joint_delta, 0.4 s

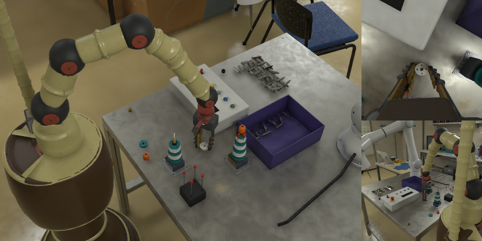R joints 9 26 39 86 0 29 -48, 584 -91 23, 0 0 -100, 62 -78 0, 38. Torso joints 252. Base. Camera 39 -1154 1498, 25 62 -74, 92 -39 -1

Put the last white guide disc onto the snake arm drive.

R503438484537500541512495
